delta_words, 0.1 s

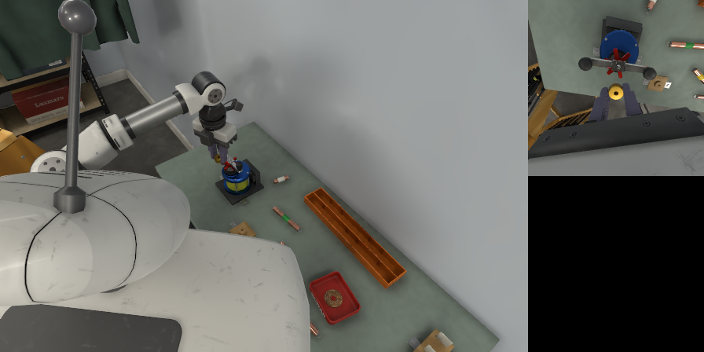R -137 649 666, -1 100 1, 86 1 -52, 25. Camera 826, -1 74 67, 100 1 0

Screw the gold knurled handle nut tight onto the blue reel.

R right 14 up 10 away 11 ccw 15 close 25
